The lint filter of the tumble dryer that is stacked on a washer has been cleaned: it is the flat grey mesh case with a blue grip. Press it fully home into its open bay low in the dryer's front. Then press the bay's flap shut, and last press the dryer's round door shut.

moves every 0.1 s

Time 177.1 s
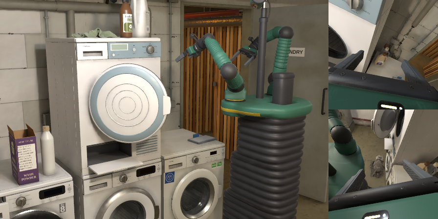C511 R634538890431559459434472570110e702486844 L533527841448547572574483565110e589538731

R502499501 L502499501
R502500501 L502500501
R501503501e500504500 L501502500e500504500
R501507500e500509500 L501506500e500508500
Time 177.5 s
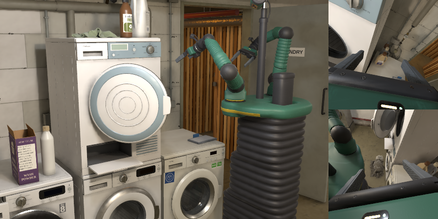C511 R634539890431559459434472570110e702487845 L533528841448547572574483565110e589539731

R501511500e500513500 L502510501e500512500
R502514501e500516500 L502514501e500515500
R502518501e500519500 L501518501e500519500
R501521501e500521500 L501521501e500522500
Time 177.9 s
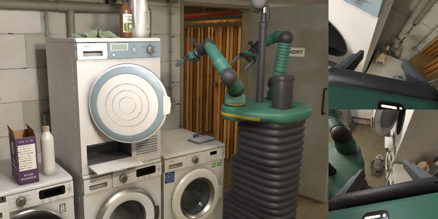C511 R634547890431559459434472570110e702494844 L533536842448547572574483565110e589545731

R501524500e500521500 L502524500e500524499
R501525500e500520501 L502524500e500524499
R502522501e500520500 L501520500e500521500
R502519501e500521500 L501518501e500519500
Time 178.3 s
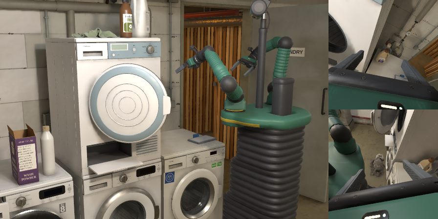C511 R634556890431559459434472570110e702503845 L533545841448547572574483565110e589555731

R501518501e500521500 L501519501e500520500
R501519500e500521500 L501519501e500521500
R502521500e500521500 L501519501e500521500
R502521501e500521500 L502520501e500521500
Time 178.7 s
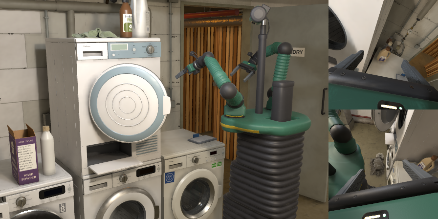C511 R634567890431559459434472570110e702512845 L533556842448547572574483565110e589564731

R501519501e500521500 L502519500e500521500
R501520501e500521500 L501520500e500521500
R501520500e500521500 L501519501e500521500
R502521500e500521500 L502520501e500521500
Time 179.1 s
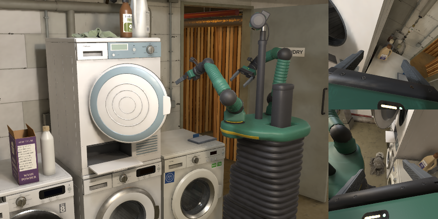C511 R634576890431559459434472570110e702521845 L533565842448547572574483565110e589574731

R502520501e500521500 L502519500e500521500
R501519501e500521500 L501518500e500521500
R501519500e500521500 L501519501e500521500
R501519500e500521500 L501520501e500520500
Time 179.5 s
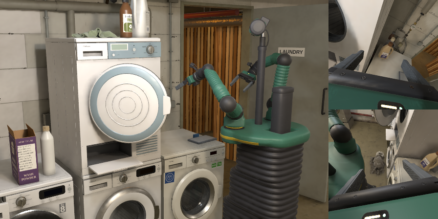C511 R634585890431559459434472570110e702530845 L533574842448547572574483565110e589583731

R501520501e500521500 L501520500e500521500
R502519501e500521500 L502519500e500521500
R502520500e500521500 L502519501e500521500
R501520500e500521500 L501519501e500520500
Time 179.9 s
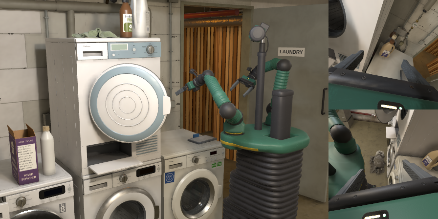C511 R634594890431559459434472570110e702539845 L533583842448547572574483565110e589592731

R501520501e500521500 L501519501e500521500
R501521501e500521500 L501520500e500522500
R501520501e500521500 L501520500e500521500
R501519500e500521500 L501519501e500521500
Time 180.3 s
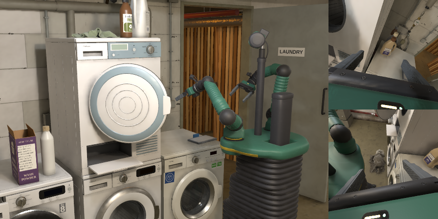C511 R634603890431559459434472570110e702549845 L533592841448547572574483565110e589601731

R502520500e500521500 L502520501e500521500
R502521500e500521500 L502520501e500521500
R501520501e500521500 L501519500e500521500
R501519501e500521500 L501518500e500520500
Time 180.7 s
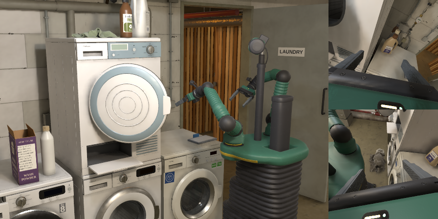C511 R634612890431559459434472570110e702558845 L533601841448547572574483565110e589610731

R501517501e500521500 L501517500e500519501
R501514500e500521499 L501513501e499517502
R501510500e500516499 L502509501e499513501
R501505501e500508500 L502506501
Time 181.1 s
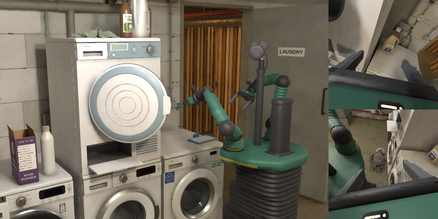C511 R634618890431559459434472570110e702566844 L533607842448547572574483565110e589617731

hold
R502500500 L501500500
hold
hold
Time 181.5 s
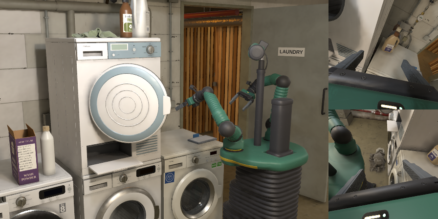C511 R634618890431559459434472570110e702567844 L533608842448547572574483565110e589618731

R501500501
hold
B500497501
B501492502
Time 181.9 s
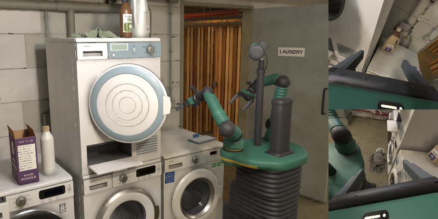C511 R634618891431559459434472570110e703567845 L533608841448547571574483565110e589618731

B502486504
B503481505
B504475506
B504470508
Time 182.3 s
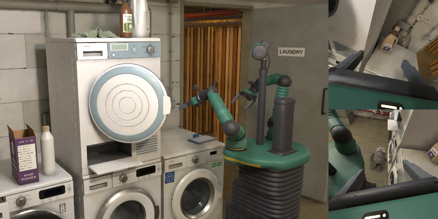C511 R640618897432559457433472568110e708567851 L540608846447547571573483566110e597618736

B505465510
B506461511
B507456512
B507452513
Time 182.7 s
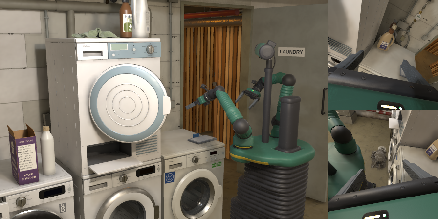C511 R651618909433559455430472566110e720567865 L552608855444547569570483569110e612618746

B508448514
B509444515
B509440516
B509438517
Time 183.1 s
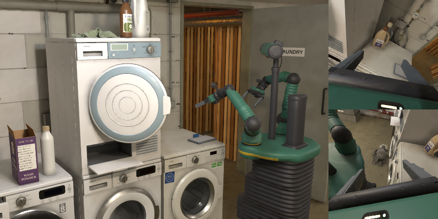C511 R665618927435559452427472563110e735567885 L569608867441547566567483572110e634618761

B510436518
B511433519
B511431519
B511430519
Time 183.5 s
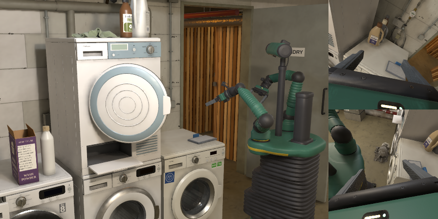C511 R681618948438559448424472558110e753567911 L589608883437547562563483576110e659618781

B511430519
B511429519
B511429519
B511430519
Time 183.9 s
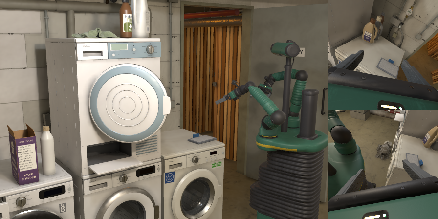C511 R696618972442559444420472553110e770567938 L608608902433547558558483580110e684618803

B511431519
B511432519
B510434518
B510436517
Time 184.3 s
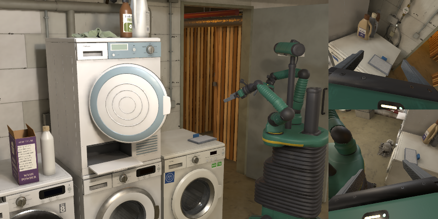C511 R707618992444559441418472549110e785567966 L623608918431547555554483583110e706618826

B510439517
B509442516
B508445515
B508449514
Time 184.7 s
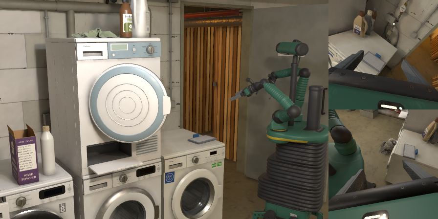C511 R718618999447559439415472545110e797567991 L637608934428547551550483585110e725618847

B507454513
B506458512
B506462510
B505467509
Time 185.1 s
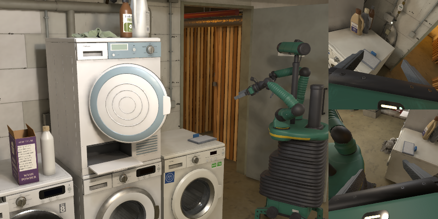C511 R725618999450559437414472542110e804567999 L648607948426547548546483587110e738618863

B504472508
B503477506
B502483504
B502489503
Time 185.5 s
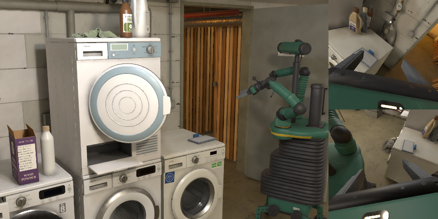C511 R728618999451559436413472540110e808567999 L652607955425547547545483588110e745618872

B501494502
hold
hold
hold
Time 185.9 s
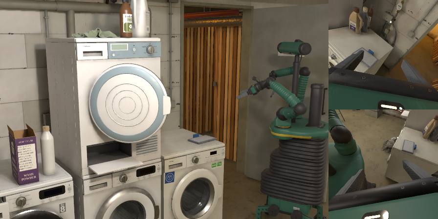C511 R728618999451559436413472540110e809567999 L653608955425547547544483588110e746618873

hold
hold
R501499501
hold
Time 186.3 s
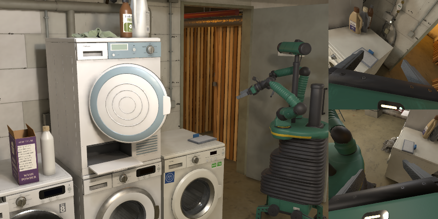C511 R728618999451559436413472540110e809567999 L653608955425547547544483588110e746618873

hold
hold
L497497500501500500500
L491496498502499499500e489502499
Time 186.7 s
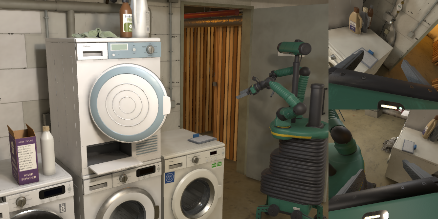C511 R728618999451559436413472540110e809567999 L651607954425546547544482588110e745618873

L484495496503497498500e480504498
L477495495505496498500e474505499
L470495494506496497500e469506500
L462498493507494495500e462507502
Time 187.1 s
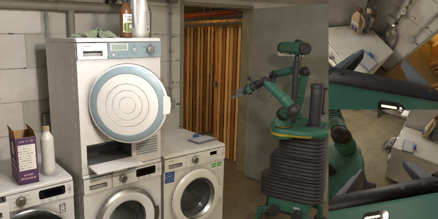C511 R728618999451559436413471540110e809567999 L640606951425546547538473588110e734620873

L454503494508492494500e456507506
L448510497508491492500e451511509
L443518500507490490500e446511515
L438527505506488489500e443511522
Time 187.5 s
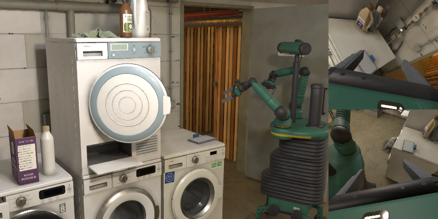C511 R728618999451559436413471540110e809567999 L616612950426552543522458588110e713624877

L437537510505486487500e442512529
L438547516502484486500e443512536
L442556522499483486500e444515543
L449562528496483486500e449514549
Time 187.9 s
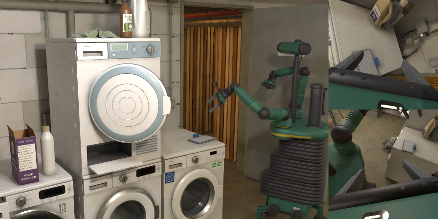C511 R728618999451559436413472540110e809567999 L590635958432568528492455589110e688630893

L457565532493483487500e454514555
L467565533490482490500e460516558
L477562534488482492500e467515561
L485557533486483495500e474513562
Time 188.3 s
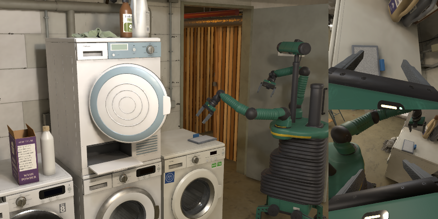C511 R728619999451559436413472540110e809566999 L576664973441580501463472589110e670636918

L492549532484484498500e481515563
L498539529484486501500e486513561
L503530527484488503500e493512556
L505521524485489506500e497510551
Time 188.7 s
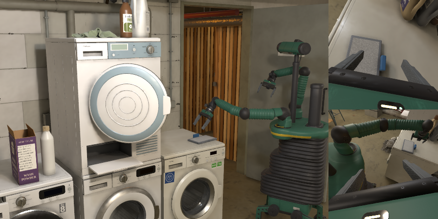C511 R728619999451559436413472540110e809567999 L575681985443577471446492584110e664642943

L507514521486491507500e501509546
L508507519488493507500e503507540
L508503515491495506500e503507533
L506500512493496506500
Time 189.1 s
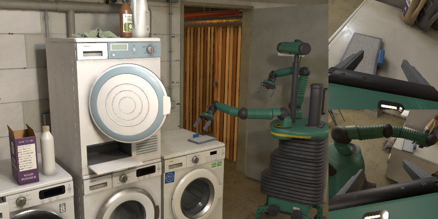C511 R728618999451559436413472540110e809567999 L577685992440566455439499579110e665645960

L505500507495498504500
L503499504498499502500
hold
hold
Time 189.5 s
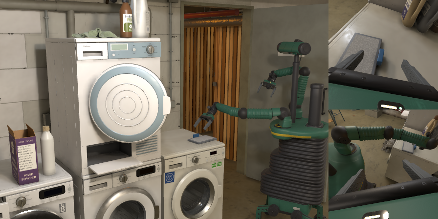C511 R728618999451559436413472540110e809566999 L578685994439562451437500578110e666646964

hold
hold
hold
L502497499
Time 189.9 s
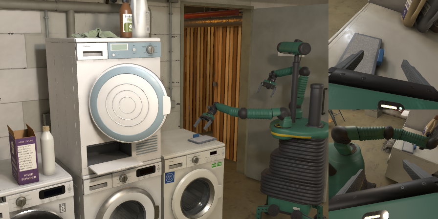C511 R728618999451559436413472540110e809566999 L578685994439562451437500578110e666646964

hold
hold
hold
L496506494500500500460
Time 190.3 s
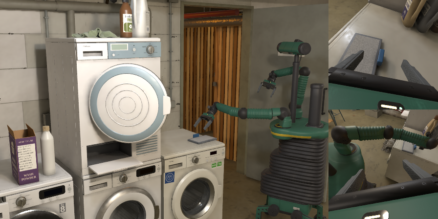C511 R728618999451559436413472540110e809566999 L578685994439562451437500578108e666646964

L490514488500500500460
L487518486500501500460
L487518486500501500460
L489517488500501500473
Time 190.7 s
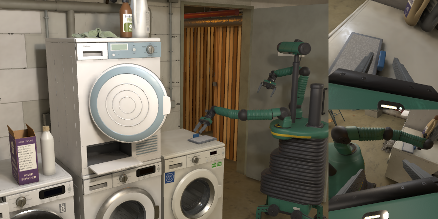C511 R728618999451559436413472540110e809566999 L572693988439562451438501578050e666649963

L491514490
L492512492
L493511494
L497506496
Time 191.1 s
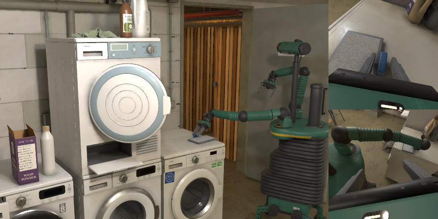C511 R728618999451559436413472540110e809566999 L569699984439562451438501578045e667652963

hold
L501498500
L501498500500500501460
L501498500500500500460
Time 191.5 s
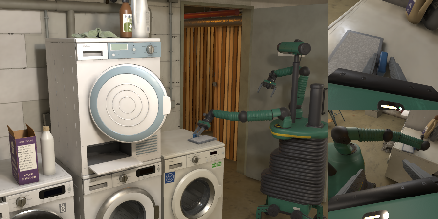C511 R728618999451559436413472540110e809566999 L569700984438562451438500579028e667652963

L501498500500500500465
hold
hold
hold
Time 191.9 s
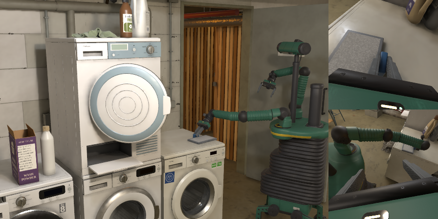C511 R728618999451559436413472540110e809566999 L568700984439562451438500579020e667652963

L502494498500505500500
L503491495500511500500
L504490491500516500500
L505490490500518500500
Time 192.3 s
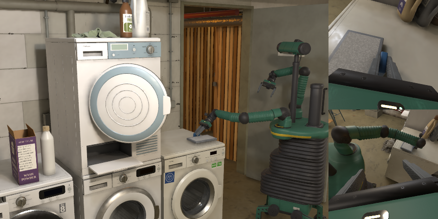C511 R728618999451559436413472540110e809566999 L569697982430562463453500588020e665652948

L505493490500519500500
L505495492500519499500
L505497492500519499500e510505456
L506498492499519500500
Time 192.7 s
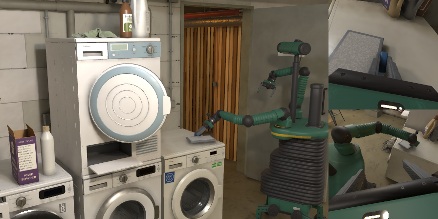C511 R728618999451559436413472540110e809567999 L571696979423562484480500598020e667653927

L506498492500519500500
L506498493500519500500
L507499493500519500500
L507499492500519500500
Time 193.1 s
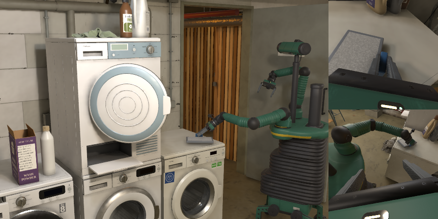C511 R728618999451559436413472540110e809567999 L573696976421562506508500600020e674654911

L507498492500519500500
L507498492500519500500
L508498493499519499500e516498478
L508498492499519499500e515494480
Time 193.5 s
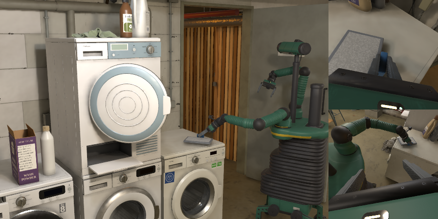C511 R728618999451559436413472540110e809567999 L576696972427562528536500593020e681654900

L508498492500519500500
L508498492500519500500
L508498491500519500500
L508497491500519500500
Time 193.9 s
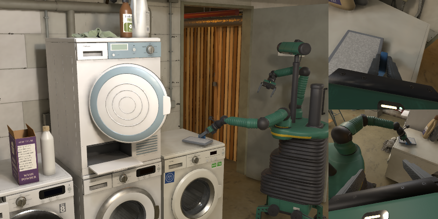C511 R728618999451559436413472540110e809567999 L579696969436562545558500582020e686650893

L509497491500519500500
L509498491500519500500
L509498492500519500500
L509499492500519501500
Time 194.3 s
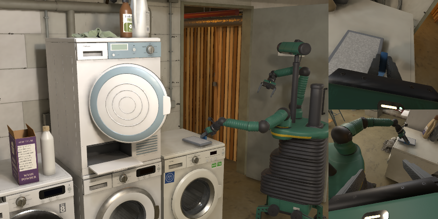C511 R728618999451559436413472540110e809567999 L583696965454562564581500559020e687656893

L509500492499518501500
L509501492499517500500
L509502493499516500500
L509504493500516501500
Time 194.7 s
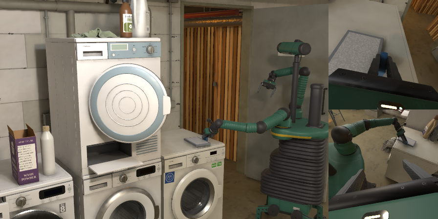C511 R728618999451559436413472540110e809567999 L586698961471562573593500537020e684659898

L508504493500514501500
L506504494499511500540
L504501497499507500540
L503500500499502500539
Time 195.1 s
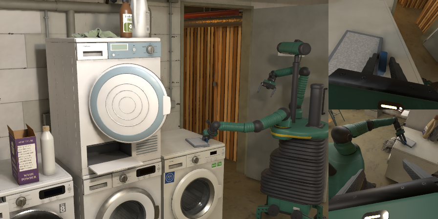C511 R728618999451559436413472540110e809567999 L588699959482562577597500523044e679658904

hold
L501499500500500500500
hold
hold
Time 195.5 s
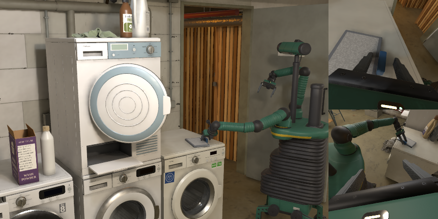C511 R728618999451559436413472540110e809567999 L588699959482562577597501523061e679658904

hold
hold
L501496499501493500534
L501493498502486500500
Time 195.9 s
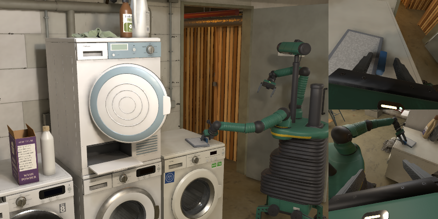C511 R728618999451559436413472540110e809567999 L588699959476561575595500530069e680659902

L502490498503483501500
L502489498504482502500
L502490499504482503500
L501490499504482503500
